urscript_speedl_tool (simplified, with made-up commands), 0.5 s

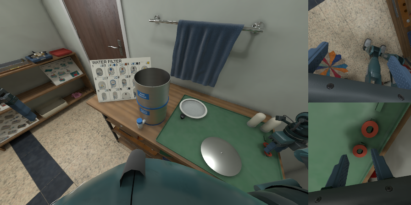R 571 514 197, 1 99 -10, 100 -1 5, 42. L -439 258 181, 0 100 1, 95 0 31, 110. Base. Head -8 45. Camera 562, 0 70 71, 100 0 0

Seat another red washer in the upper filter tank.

right: speedl(in_tool([0.002, 0.000, 0.024, 0.00, 0.00, 0.00]), a=5)
right: rq_move(158)
left: speedl(in_tool([0.000, 0.000, 0.000, 0.00, 0.00, 0.00]), a=5)
left: rq_move(0)
set_base([0.000, 0.000, 0.000])
set_head([0.00, 0.00])
